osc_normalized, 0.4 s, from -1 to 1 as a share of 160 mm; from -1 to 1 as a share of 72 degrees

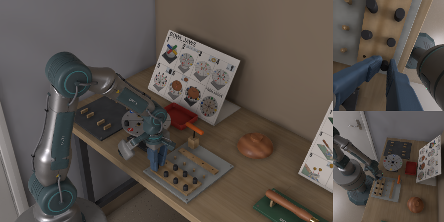R 277 -309 32, 1 -1 -100, -74 67 -1, 16. Base. Camera -977 -443 1202, 81 6 -59, 6 -100 -1

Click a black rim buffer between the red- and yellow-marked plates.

[0.215, 0.158, 0.312, 0.000, 0.000, 0.000, 1.00, 0.000, 0.000, 0.000]
